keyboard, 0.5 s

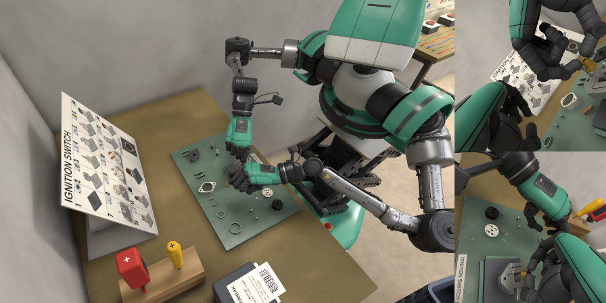R 48 648 563, -6 100 0, -6 0 -100, 0, tips 17 35 107, 19 55 108, 7 45 63, -10 42 56, -22 42 51. L 28 656 446, -59 79 -18, 81 57 -15, 2, tips 18 -34 106, 18 -60 108, 6 -44 75, -10 -40 66, -22 -39 59. Base. Camera 745, 0 74 67, 100 0 0

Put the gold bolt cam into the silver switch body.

R> f4
